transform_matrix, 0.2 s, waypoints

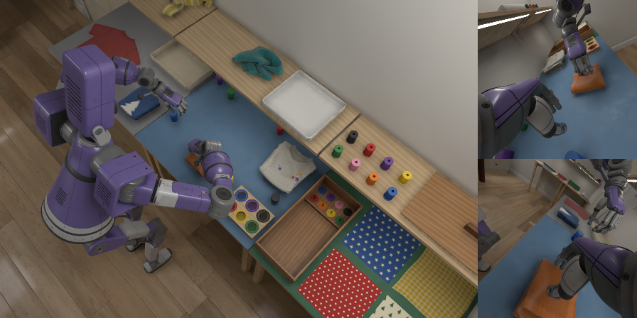R 409 -88 799, -1 0 -100, 7 100 0, 43, tips 15 17 124, 21 76 125, 4 76 125, -13 77 122. L 480 126 865, 8 -8 -99, -42 90 -11, 29, tips 15 -25 124, 21 -69 125, 4 -69 125, -13 -69 122. Base. Camera -50 -808 2353, 33 33 -88, 71 -70 1
right matrix: -0.998 0.068 -0.006 0.409 0.068 0.998 -0.003 -0.088 0.006 -0.003 -1.000 0.799; gripper: 0.043; thumb: 0.015 0.017 0.124; index: 0.021 0.076 0.125; middle: 0.004 0.076 0.125; ring: -0.013 0.077 0.122
left matrix: -0.906 -0.417 0.077 0.480 -0.422 0.903 -0.082 0.126 -0.035 -0.106 -0.994 0.865; gripper: 0.029; thumb: 0.015 -0.025 0.124; index: 0.021 -0.069 0.125; middle: 0.004 -0.069 0.125; ring: -0.013 -0.069 0.122
base: 0.000 0.000 0.000

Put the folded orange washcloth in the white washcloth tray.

right matrix: -0.998 0.060 -0.005 0.428 0.060 0.997 -0.056 -0.062 0.002 -0.056 -0.998 0.803; gripper: 0.044; thumb: 0.015 0.018 0.124
left matrix: -0.906 -0.417 0.076 0.480 -0.422 0.903 -0.082 0.126 -0.035 -0.107 -0.994 0.865; thumb: 0.015 -0.024 0.124
